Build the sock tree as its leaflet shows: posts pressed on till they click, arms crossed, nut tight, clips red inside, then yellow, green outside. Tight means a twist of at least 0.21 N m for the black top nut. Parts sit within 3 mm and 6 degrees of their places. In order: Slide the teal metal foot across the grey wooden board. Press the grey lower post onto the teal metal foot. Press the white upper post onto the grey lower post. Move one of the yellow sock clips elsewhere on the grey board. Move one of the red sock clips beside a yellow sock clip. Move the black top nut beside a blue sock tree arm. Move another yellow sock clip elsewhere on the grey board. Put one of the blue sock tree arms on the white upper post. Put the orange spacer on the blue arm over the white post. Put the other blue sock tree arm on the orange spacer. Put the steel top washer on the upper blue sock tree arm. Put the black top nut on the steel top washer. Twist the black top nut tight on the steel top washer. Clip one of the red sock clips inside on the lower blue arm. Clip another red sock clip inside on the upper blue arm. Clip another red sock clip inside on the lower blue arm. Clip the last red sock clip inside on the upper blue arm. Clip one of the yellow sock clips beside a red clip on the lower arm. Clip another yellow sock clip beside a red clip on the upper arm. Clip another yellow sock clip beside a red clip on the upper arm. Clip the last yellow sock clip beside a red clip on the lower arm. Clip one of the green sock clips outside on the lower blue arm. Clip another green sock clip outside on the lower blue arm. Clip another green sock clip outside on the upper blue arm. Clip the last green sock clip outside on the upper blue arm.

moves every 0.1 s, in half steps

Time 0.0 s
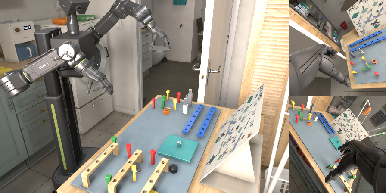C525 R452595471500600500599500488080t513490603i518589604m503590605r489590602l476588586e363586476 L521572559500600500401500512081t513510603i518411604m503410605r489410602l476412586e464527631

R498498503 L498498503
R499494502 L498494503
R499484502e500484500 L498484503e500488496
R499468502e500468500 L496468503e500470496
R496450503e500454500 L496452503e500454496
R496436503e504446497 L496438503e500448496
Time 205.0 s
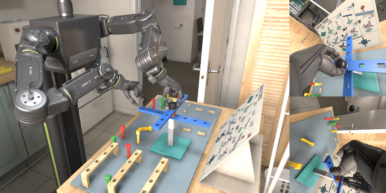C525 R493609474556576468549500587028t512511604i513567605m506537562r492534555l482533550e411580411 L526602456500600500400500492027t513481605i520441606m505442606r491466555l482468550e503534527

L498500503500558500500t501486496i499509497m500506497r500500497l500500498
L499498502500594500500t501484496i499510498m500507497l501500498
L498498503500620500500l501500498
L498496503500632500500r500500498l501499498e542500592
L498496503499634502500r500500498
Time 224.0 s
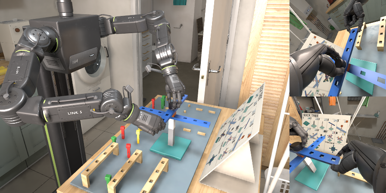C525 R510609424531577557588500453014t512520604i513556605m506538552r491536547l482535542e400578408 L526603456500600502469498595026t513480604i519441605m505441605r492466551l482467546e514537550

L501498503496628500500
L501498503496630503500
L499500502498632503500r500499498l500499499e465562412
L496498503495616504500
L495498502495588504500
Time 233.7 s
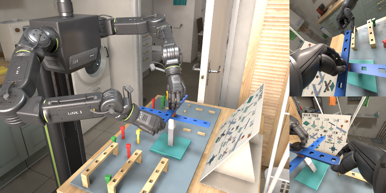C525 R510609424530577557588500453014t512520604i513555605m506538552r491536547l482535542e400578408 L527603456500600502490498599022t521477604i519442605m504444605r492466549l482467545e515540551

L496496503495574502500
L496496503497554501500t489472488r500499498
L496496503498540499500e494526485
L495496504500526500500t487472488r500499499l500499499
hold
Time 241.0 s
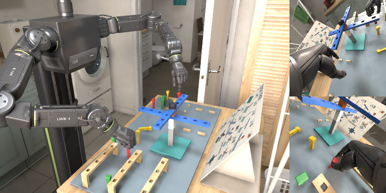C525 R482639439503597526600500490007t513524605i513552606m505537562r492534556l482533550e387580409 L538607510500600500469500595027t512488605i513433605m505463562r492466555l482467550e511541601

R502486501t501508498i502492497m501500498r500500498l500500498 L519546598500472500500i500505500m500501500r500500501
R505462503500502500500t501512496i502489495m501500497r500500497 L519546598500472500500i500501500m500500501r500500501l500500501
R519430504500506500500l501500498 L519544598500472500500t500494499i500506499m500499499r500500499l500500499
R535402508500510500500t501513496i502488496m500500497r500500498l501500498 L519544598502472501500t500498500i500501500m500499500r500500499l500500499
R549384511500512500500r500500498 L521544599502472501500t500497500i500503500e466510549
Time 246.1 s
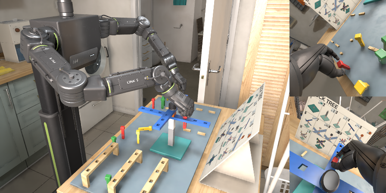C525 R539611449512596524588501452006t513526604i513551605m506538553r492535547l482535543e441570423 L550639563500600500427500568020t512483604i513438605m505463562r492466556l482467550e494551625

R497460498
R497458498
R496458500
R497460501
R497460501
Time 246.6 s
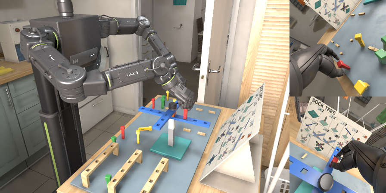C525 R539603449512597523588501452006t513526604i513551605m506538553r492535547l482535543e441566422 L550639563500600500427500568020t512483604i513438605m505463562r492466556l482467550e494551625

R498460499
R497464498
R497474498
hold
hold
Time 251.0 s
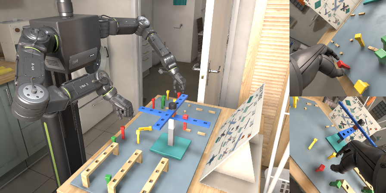C525 R477625469501600502598499479015t513519604i513559606m506536562r491533556l482533550e412576409 L550639563500600500427500568020t512483604i513438605m505463562r492466556l482467550e494552625

R472540521
hold
hold
hold
R497500501
hold
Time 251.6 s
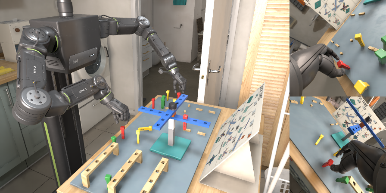C525 R473632472500600500598500482015t513519604i513559606m506536562r491533556l482533550e411579411 L550639563500600500427500568020t512483604i513438605m505463562r492466556l482467550e494552625

R497508501 Lt500495500i500504500
R498522499499500502500 L498500499
R498534499
R498538499 Lt500496500i500504500
R498530499
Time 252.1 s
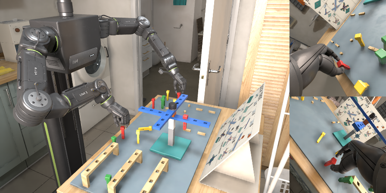C525 R473638472499600500598501482015t513519604i513559606m506536562r491533556l482533550e411581412 L550639563500600500427500568012t513477604i513443605m505463562r492466556l482467550e494552625

R498518499 Lt500497500i500504500
Lt500497500i500504500
Lt500497500i500504500
L497486501500502500500t500496500i500504500
L497462501500504500500t500498499i500502499r500500499
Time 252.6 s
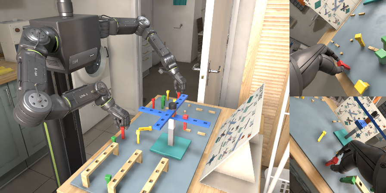C525 R473639472499600500598500482015t513519604i513559606m506536562r491533556l482533550e411582412 L550639563500600500427500568007t513475605i513447606m505463562r492466556l482467550e494551625

L494438483500512500500t501494498i501506498m500500498r500500498l500500499
L487422454500522500500t501489496i502511496m500500497r500500497l501500498
L479420422500530500500t501489497
L474426399500534500500m500500497r500500498l501499498e532478472
L472432386500536500500r500500498l500500498e542476457
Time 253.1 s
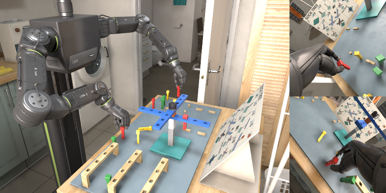C525 R473639472499600500598500482015t513519604i513559606m506536562r491533556l482533550e411582412 L547624551500600500440500580006t513474604i514448605m505463559r492466552l483467547e494548625

L471436380500536500500m500500497r500500498l500500498
L471438380500536500500r500500498l500500498
L469440379500536500500
L469438379500536500500m500500498r500500498l500499498
L469440379498536499500e547472423
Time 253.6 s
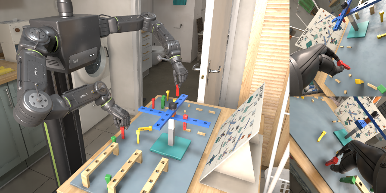C525 R473639472499600500598500482015t513519604i513559606m506536562r491533556l482533550e411582412 L542613529500600501459499591006t513474604i514448605m505463556r492466550l482466545e504544613

L469440379498536499500
L471440380498536499500m500500498r500499498l500499499
L471440380499534502500
L469440379499534502500
L469440379500534500500
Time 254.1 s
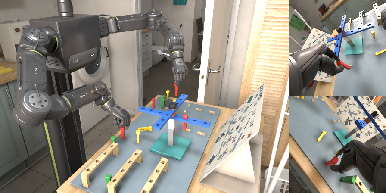C525 R473639472500600500598500482015t513519604i513559606m506536562r491533556l482533550e411582412 L536600501500600501486499599006t513474604i514448605m505463553r492465548l482465543e513539595

L469440379498536499500m500499499r499499499e524484395
L469440379498536499500e519486387
L471440380498536499500e512490388
L469440379498536499500e506494378
L469442379498536499500e499496375
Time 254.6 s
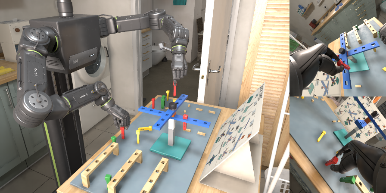C525 R473639472500600500598500482015t513519604i513559606m506536562r491533556l482533550e411582412 L531589479500600501509499600006t513474604i514448605m505462552r491465547l482465543e517536573

L467448379498536499500e490502371
L465458378498538499500e479508360
L461482382498538499500e470518362
L457512389498538499500e462534359
L459536406498534499500e456540382
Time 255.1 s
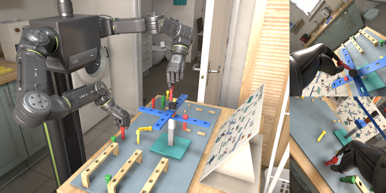C525 R473639472500600500598500482015t513519604i513559606m506536562r491533556l482533550e411582412 L524583451500600501538499592006t513474604i514448605m505462552r491465547l482465543e513538545

L464546429498526499500
L474540456498518499500
R498498503 L484524480
hold
hold
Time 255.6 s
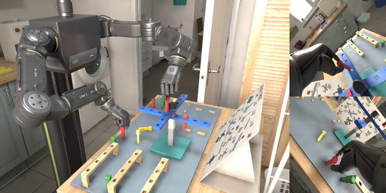C525 R473639472500600500598500482015t513519604i513559606m506536562r491533556l482533550e411582412 L520589443500600500548500588006t513474604i514448605m505462552r491465547l482465543e507543532

hold
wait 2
R501500503 L502498505
R502498505 L501498507
hold
hold
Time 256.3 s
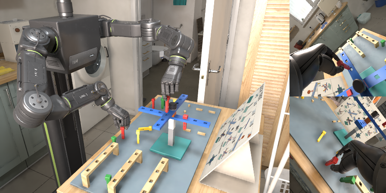C525 R473639472500600500598500482015t513519604i513559606m506536562r491533556l482533550e411582412 L520589443500600500548500588006t513474604i514448605m505462552r491465547l482465543e507543532

hold
hold
L499500506497498501500
L500502509
L500512509497498501500
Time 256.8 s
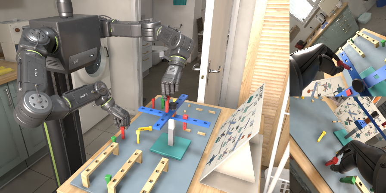C525 R473639472500600500598500482015t513519604i513559606m506536562r491533556l482533550e411582412 L520590444500600499547501588006t513474604i514448605m505462552r491465547l482465543e508544533

L499522506
L500532504
L498538503
L498546503
L498550503
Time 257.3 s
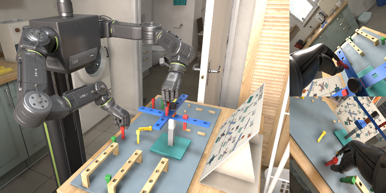C525 R473639472500600500598500482015t513519604i513559606m506536562r491533556l482533550e411582412 L520597444500600499547501588006t513474604i514448605m505462552r491465547l482465543e508547534

L498554503
L498550503
L498536503
hold
hold
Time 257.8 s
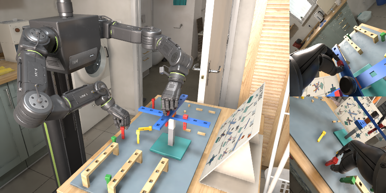C525 R473639472500600500598500482015t513519604i513559606m506536562r491533556l482533550e411582412 L520605444500600499547501588006t513474604i514448605m505462552r491465547l482465543e507553533

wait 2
R499500502t500505500i500495500 L498496503t501495499i500505499
R499502502 L498494503t501500500i500501500
Ri500494500 L498492503t500501500i500499500
Rt500504500i500494500 L498486503498498499500t500502500i501499500
Ri500494500 L498466503498494499500t500502500i501498500e506476506
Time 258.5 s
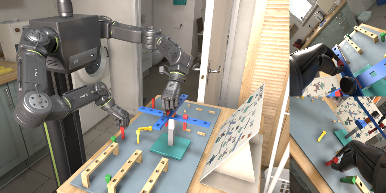C525 R473639472500600500598500482008t513524604i513553606m506536562r491533556l482533550e411582412 L520604444500600498547501588009t513475604i513446605m505462552r491465547l482465543e508552534

Rt500501500i500497499 L498448508500488500500t500503500i500497500e511462513
Rt500505498i501494497r500500499l500500499 L499452531500476500500t500503500m500500501r500500501l500500501e527454547
R499496502t501510497i502490496m500500497r500500497l501500498 L496472560500464500500t500503500i499497500m500501504r500500503
R503476504t501513496i502489496 L491500589500456500500m500500505r500501503l500502504
R509454505500502500500l501500498 L489520606499452502500m500500505r500501505l500501503
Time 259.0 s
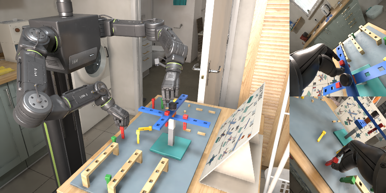C525 R473639472500600500598500482006t513525604i513551605m506536560r491533553l482533549e411582412 L520598451502600498530501595014t513479604i513442605m505463556r491465549l482466545e513544546

R521426507500506500500m500500497r500500498l501500498e539464492 L487532614501452503500t500501500m500500505l501502503
R534406510500510500500t501511497r500500498e582412489 L486538616501452503500i500499500m500501502r500500503l501501503e510452604
R543392508500514500500m500500497r500500498l500500498e612358489 L487542618501452503500m500500502e504452596
R549384507500516500500e615330500 L486544620501452503500m500500502r500500502
R550382505499516502500m500500497r500500498l500500498e594330511 L485546622501452503500l500500501
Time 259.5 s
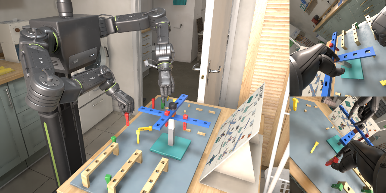C525 R480620473500600501597500475006t513525604i513551605m506536556r492533551l482533546e426563410 L518606475502600499495501600016t513480604i513441605m506463560r491466554l482467549e517534568

R549378507499516502500e573340525 L483546621501452503500
R553380504499516502500e555344533 L483544621501450503500r500500501
R559386501499518502500m500501499r500501498l500501499e540344539 L486544620501450503500m500501501
R574412486500518500500e530362544 L488544619500448500500
R592442471500520500500e527386550 L488546619500448500500
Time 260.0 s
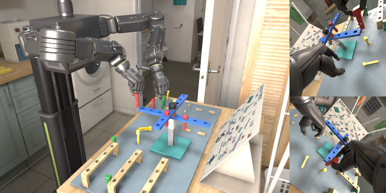C525 R492598474499600501593501464006t513525604i513551605m506537553r492534548l482534544e438532416 L515615500500600499461501592015t513480604i513441605m506464562r491466555l482468550e515541590

R602476456498518499500e527424545 L488546619500450500500
R603498447498516499500e528466536 L488546617502450501500
R587510450498514499500m500500499r500501499l500501499e524496523 L488546617502450501500
R568512460499510497500e522512517 L488546617502450501500
R542510473499506497500 L488544617502450501500
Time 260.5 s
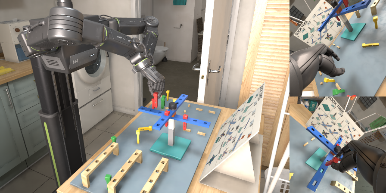C525 R512596465499600500589501453006t513525604i513551605m506538553r492535547l482535543e443523423 L513625524500600499431501572015t513480604i513441605m506464562r491466555l482468550e506550610

L486544616502452501500
Rr499501500 L487538601503458499500
L490530579503468499500
L493518549503478499500
L495508525
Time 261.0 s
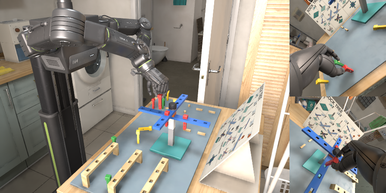C525 R515597463500600500588500452006t513525604i513551605m506537552r491536547l482535543e444524424 L511632544500600500414500551015t513480604i513441605m506464562r491466555l482468550e496554623

hold
L497500501500500500500
hold
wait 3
R497498498
R495498497 L497498496
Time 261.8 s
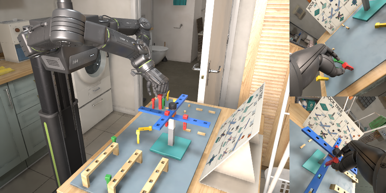C525 R515597463500600500588500453006t513525604i513551605m506537552r491536547l482535543e444524424 L511633545500600500413500549015t513480604i513441605m506464562r491466555l482468550e495554624

R495498497 L496498495
hold
hold
hold
R498502495501504503500 L497512501500496500500
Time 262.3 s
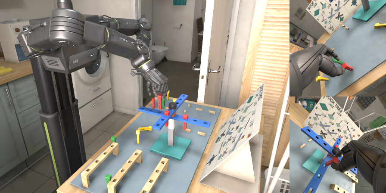C525 R514597463500600500588500452006t513525604i513551605m506537552r491536547l482535543e444524424 L511633544500600500413500549015t513480604i513441605m506464562r491466555l482468550e496554623

R499504493502506505500 L497526501500494500500
R499514493t502512497i501490497 L497536501
R499524497 L498534499
R498532499 L497522498
R496538500 L497510498
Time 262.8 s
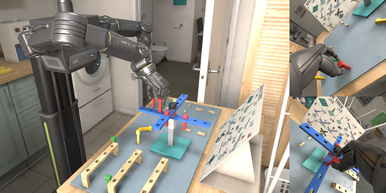C525 R515601462497600501587503450006t514526604i513552605m506537552r491536547l482535543e445526424 L511639544500600500412500547015t513480604i513441605m506464562r491466555l482468550e497557621

R496546500
R497552498
R497554498e513530505
R497550498
R498534499
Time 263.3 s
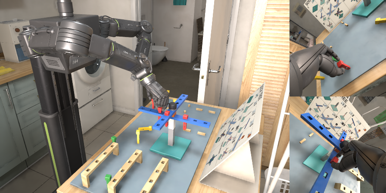C525 R515611462497600501587503450006t514526604i513552605m506537552r491536547l482535543e447532425 L511639544500600500412500547015t513480604i513441605m506464562r491466555l482468550e498557621

hold
R498506499
hold
hold
R498500499t500505498i501494498 L498500499t500496500i500504500
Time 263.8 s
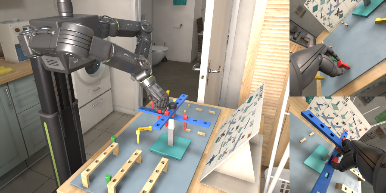C525 R515613462498600501587502450006t514525604i513551605m506537552r491536547l482535543e448533425 L511639544500600500412500547015t513480604i513441605m506464562r491466555l482468550e498557620

R498498499t500501500i500500501
R497496498t500499500i500501500 L498502499t500496500i500505500
R497490498t500499500i500502500 Lt500497500i500505500
R497468498t501499500i500503500 Lt500497500i500505500
R493446496t500498500i499503500 Lt500497500i500505500
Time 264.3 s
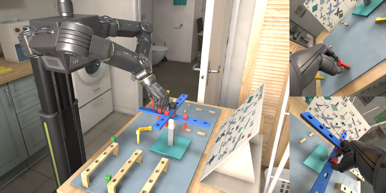C525 R515610462498600501587502450010t514523604i513554606m506537552r491536547l482535543e447532424 L511640544500600500412500547006t513475604i513448606m506464562r491466555l482468550e498557620

R474436481t500496500i500506500m500499503r500500501l500500502 Lt499497500i500505500
R451440461t499497500m500499505r500499505l500499503e447458464 L498494499t500498499i501504499
R423454437l501498505e419464444 L500476491t500493498i501507497m500500498r500500498l500499499
R405468420m499500505r500499502e399474435 L504456477t502488496i502511495m500500497l501500498
R393480408m499500505r500500502l500500502e381486429 L510438449r500500498
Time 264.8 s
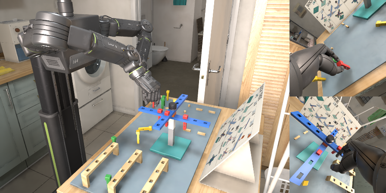C525 R503600451498600501587502450015t513520604i513559606m505536559r491534552l482533548e435525416 L512635542500600500412500547004t513474604i513450605m506464560r491466554l482467548e498556620

R390484406l500500501 L519430421i502510497m500500497r500500498l501500498
R390486406m500500502l500500501e360516438 L525426402m500500497r500500498l501500498
R394486411m500500502r500500502l500500501e352532445 L527426394t501489497r500500498e562472409
R408490423l501500501 L528424392i501511496m500500497r500500498l500500498
R426490440l501500501 L528422392
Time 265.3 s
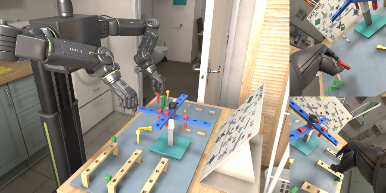C525 R482597433498600501587502450015t513520604i513560606m505536562r491534554l482533549e406528403 L517621522500600500412500547004t513474604i513450605m506464556r492466551l483467546e508552606

R452494464r500500501 L528422392m500500497r500500498l500500498
L528422392
Rr500499501 L530422393m500499498r500499498l500499499
L530424393e523448398
L530424393e515434399
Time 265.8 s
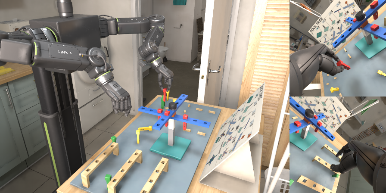C525 R478597430497600501587503450015t513520604i513560606m505536563r491534556l482533550e397530402 L524605499500600501412499547005t513474604i513450605m506463553r492465548l482466544e516544586

L528422392498502499500e508436399
L528420392r500499499l500499499e501444400
L528422392e493442398
L530428393e487448396
L530438397
